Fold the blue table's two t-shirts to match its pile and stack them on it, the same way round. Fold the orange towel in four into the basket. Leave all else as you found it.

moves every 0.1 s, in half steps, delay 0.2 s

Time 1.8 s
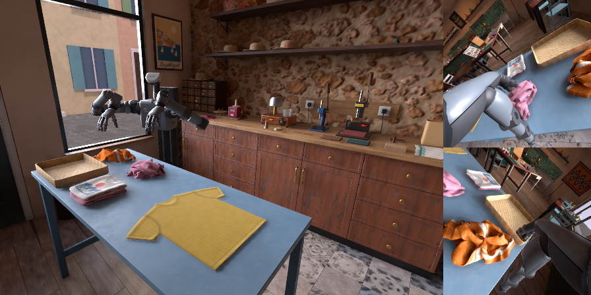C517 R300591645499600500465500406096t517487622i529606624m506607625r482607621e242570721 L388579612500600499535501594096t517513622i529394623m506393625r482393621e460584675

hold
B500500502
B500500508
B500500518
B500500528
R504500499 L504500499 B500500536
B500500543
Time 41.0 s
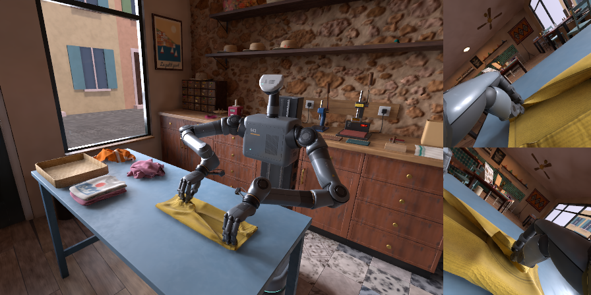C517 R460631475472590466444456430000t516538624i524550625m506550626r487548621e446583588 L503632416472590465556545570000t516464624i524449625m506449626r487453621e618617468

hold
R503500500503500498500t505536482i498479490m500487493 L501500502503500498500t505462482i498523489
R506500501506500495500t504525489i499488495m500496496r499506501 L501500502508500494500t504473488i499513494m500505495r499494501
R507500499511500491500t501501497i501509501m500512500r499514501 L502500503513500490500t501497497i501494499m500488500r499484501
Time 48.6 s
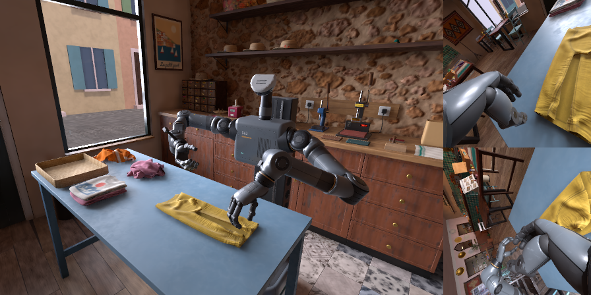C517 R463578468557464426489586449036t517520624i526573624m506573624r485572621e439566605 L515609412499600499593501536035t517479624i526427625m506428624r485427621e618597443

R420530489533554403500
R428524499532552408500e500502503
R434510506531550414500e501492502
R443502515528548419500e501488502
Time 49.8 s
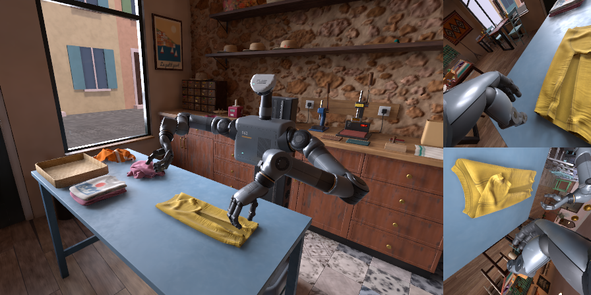C517 R427596480445564447580522444036t517520624i526573624m506573624r485572621e439568605 L515610412499600499593501536035t517479624i526427625m506428624r485427621e618597443

R534536552538520445500e497528492
R536528548536514451500e498526497
R535520544531510458500e499524496
R533514538528508465500e498520491
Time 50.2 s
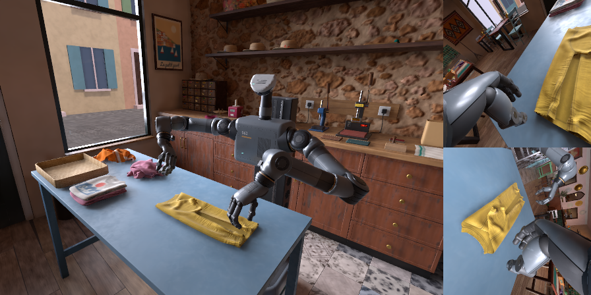C517 R434604491469591473576507435036t517520624i526573624m506573624r485572621e438574603 L515610413499600499593501536035t517479624i526427625m506428624r485427621e618597443

R527510535525506470500e499518496
R522504528520504477500e499514496
R517502522514502482500e500510497
R511500514510500487500e499508496
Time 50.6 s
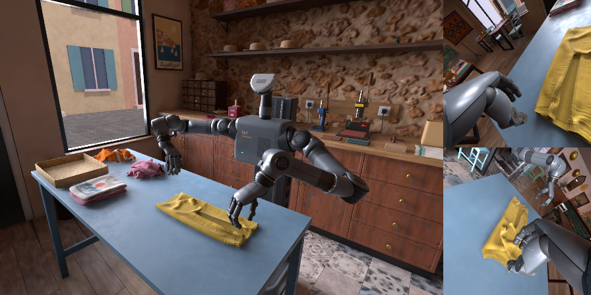C517 R442607501494600495573501431036t517520624i526573624m506573624r485572621e438578603 L515610413499600499593501536035t517479624i526427625m506428624r485427621e618597443

R506500508
hold
hold
R502500499i500501500m500501500r500501500 L498500501m500499500
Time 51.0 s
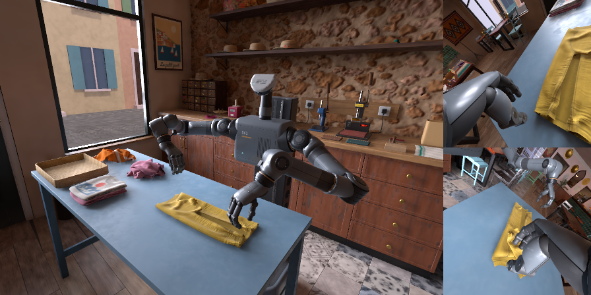C517 R443607503500600500573500431036t517520624i526573624m506573624r485572621e438578602 L515610413499600499593501536035t517479624i526427625m506428624r485427621e618597443

R502504499t500499500r500502500 L483500508500506500500t500501500i500499500m500498500r500499500
R503510498 L465500517500516500500
R506516495 L444500526500524500500
R508518494 L429502533500530500500t500501500
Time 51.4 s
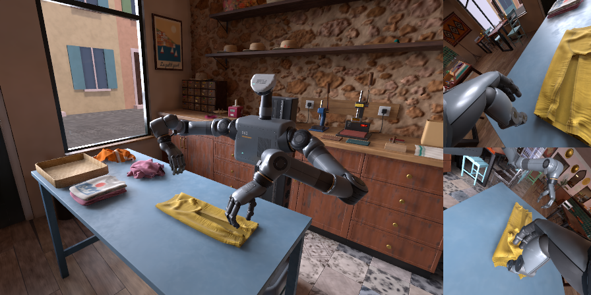C517 R444608503500600500573500431037t517520624i526574624m506573624r485574621e438579602 L510610415500600500596501528037t517480624i526426625m506426624r485426621e615597442

R508520494 L423502538500532500500
R508520494 L423502541500532500500
R506520495 L425502544498532501500
R506520495 L426504545500534503500
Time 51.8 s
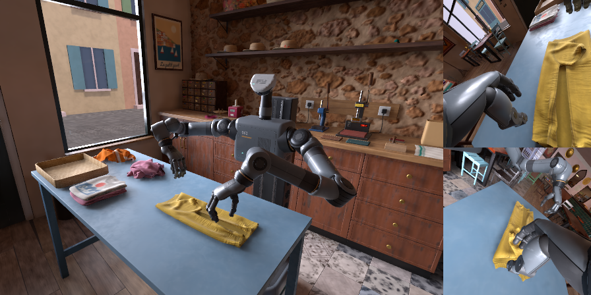C517 R446613501500600500573500431037t517520624i526574624m506573624r485574621e438581602 L493610424500600499600500504038t516480624i526426625m506426624r485426621e600598438

R506520495 L426506545501534502500
R508522494 L428506547500532500500
R508522494 L427504550500532500500
R506520495 L430504553501532502500
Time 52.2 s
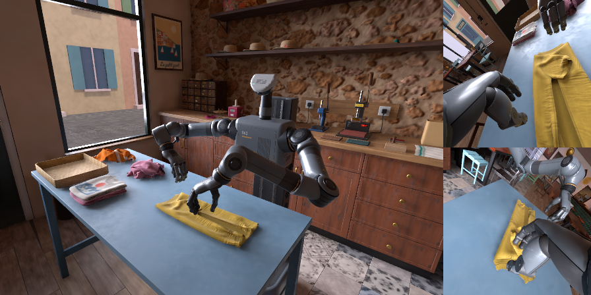C517 R447617500500600500573500432037t517520624i526574624m506573624r485574621e439583601 L479611433500600499598500482038t516480624i526426625m506426624r485426621e584597437

R506520498 L429508556500530503500
R506522498 L429510559498528501500
R505522496 L429512559500526500500
R505522496 L429514559501524502500
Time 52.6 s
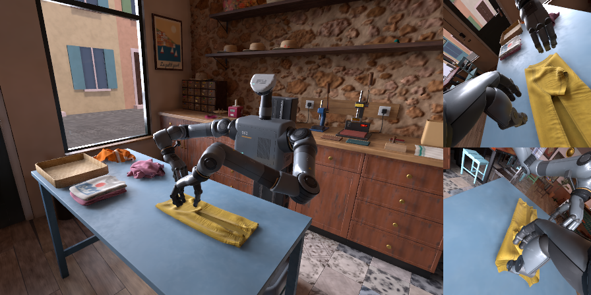C517 R449622499500600500573500432038t517520624i526574624m506573624r485574621e439585601 L463613445500600499591500459038t516480624i526426625m506426624r485426621e568595440

R505522496 L429516559501524502500
R505520496 L432520559498524501500
R505520496 L432524559498526501500
R503522498 L433530558501526502500
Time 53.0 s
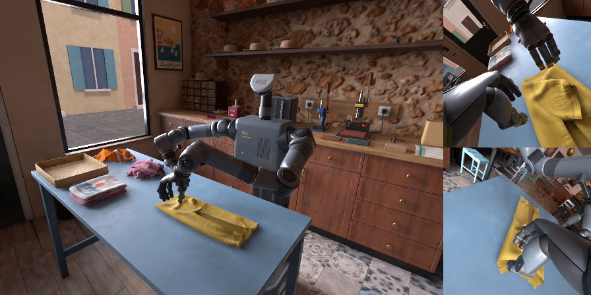C517 R450627498500600500573500432038t517520624i526574624m506573624r485574621e439587600 L445618460500600499580500441038t516480624i526426625m506426624r485426621e551592447

R503522498 L440544553501524502500
R503522498 L449554545498518501500
R503516498 L466550532498508501500
R503510498 L482540519
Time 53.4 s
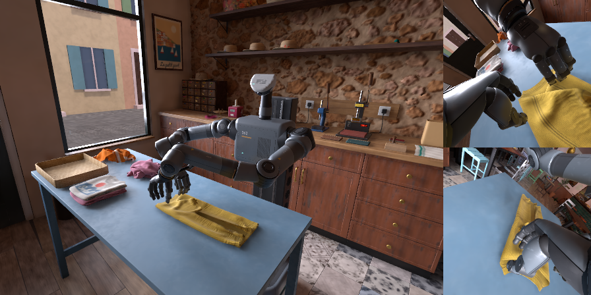C517 R450632498500600500573500432038t517520624i526574624m506573624r485574621e440589600 L434626470500600500570500429038t516480624i526426625m506426624r485426621e537588459

R502506499 L493524508
hold
hold
hold
